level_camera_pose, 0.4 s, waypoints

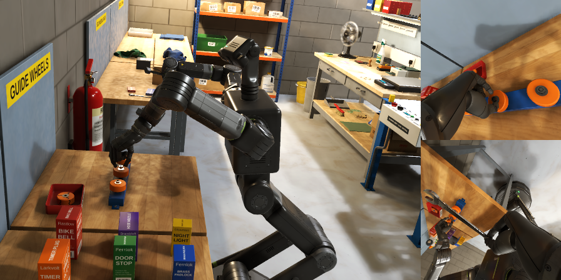R -144 558 1871, 10 0 -99, 0 100 0, 0, tips 16 39 123, 17 49 125, 6 45 63, -10 43 56, -22 42 51. L -260 698 1472, -1 100 0, 92 0 40, 12, tips 15 -28 124, 15 -66 125, 7 -43 74, -10 -40 66, -21 -39 60. Base. Camera 782, 4 36 93, 100 -10 0
R464639718510500401500600500000t500500500i500500500m500500500r500500500l500500500 L435674618499600500592500540012t500500500i500500500m500500500r500500500l500500500 B500500500

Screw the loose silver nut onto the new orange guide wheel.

Rt502529485i506471484r500499500 L435675618500600500522500598011t501499500l500500499
